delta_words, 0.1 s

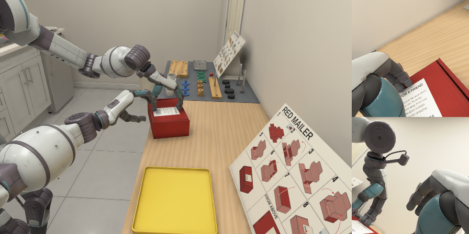R -103 430 861, 69 51 52, 40 -86 31, 50, tips 21 23 153, 30 93 155, 6 93 154. L -28 500 1035, 2 100 0, -98 2 -18, 88, tips 21 -3 154, 30 -113 155, 6 -111 155. Base. Camera 1460, 1 47 88, 100 -3 0

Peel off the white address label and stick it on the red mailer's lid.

R right 1 open 1t500500500i500500500m500500500 L left 3 up 26 away 5 tipleft 1 close 2t500500500i500500500m500502500 B500500500
